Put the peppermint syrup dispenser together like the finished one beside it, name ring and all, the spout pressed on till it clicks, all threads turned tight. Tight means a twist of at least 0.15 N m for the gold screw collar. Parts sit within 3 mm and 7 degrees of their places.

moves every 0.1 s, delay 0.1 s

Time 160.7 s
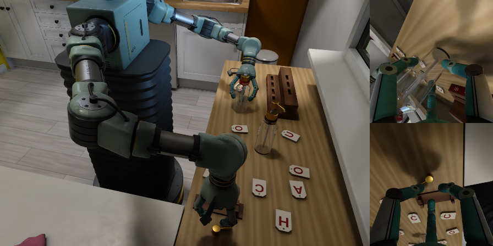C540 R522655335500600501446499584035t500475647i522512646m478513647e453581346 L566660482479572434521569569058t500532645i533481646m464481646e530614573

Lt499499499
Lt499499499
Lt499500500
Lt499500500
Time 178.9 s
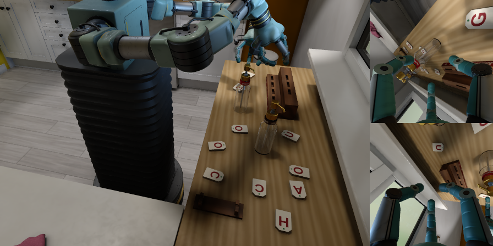C540 R582595442558582503474516595038t500473647i523513647m476513647e504560388 L574631508480572434520569569080t500548646i541476646m458476647e529596588

hold
hold
hold
hold
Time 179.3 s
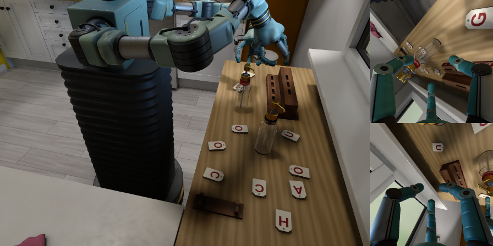C540 R582595442558582503474516595038t500473647i523513647m476513647e504560388 L574631508480572434520569569080t500548646i541476646m458476647e529596588

done
